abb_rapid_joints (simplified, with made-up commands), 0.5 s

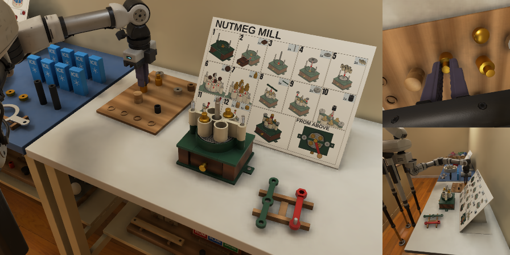R joints -37 95 88 83 86 92 53, 820 -51 48, 0 0 -100, 99 -16 0, 12. Torso joints 604. Base. Camera -114 -543 645, 75 27 -60, 33 -95 -1
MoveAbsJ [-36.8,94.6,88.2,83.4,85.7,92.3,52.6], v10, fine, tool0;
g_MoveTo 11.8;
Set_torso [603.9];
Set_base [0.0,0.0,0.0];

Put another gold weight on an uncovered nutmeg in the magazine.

MoveAbsJ [-35.1,98.8,84.4,89.6,81.2,95.6,44.1], v200, fine, tool0;
g_MoveTo 0.0;
